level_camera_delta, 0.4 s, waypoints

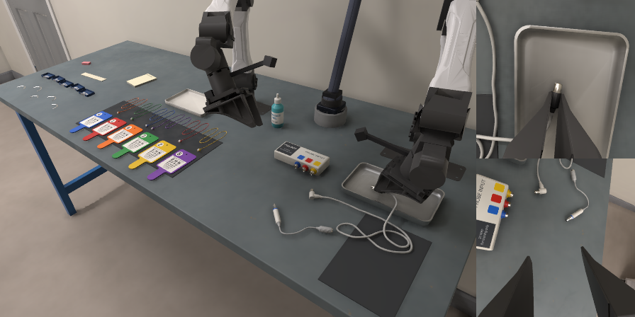R 12 425 722, 30 79 -53, -28 -46 -84, 60. L 293 558 618, -15 97 20, 74 -3 67, 11. Camera 1387, -4 59 80, 100 7 0

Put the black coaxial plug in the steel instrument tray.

R500500499499501500500 L498457491494500503495
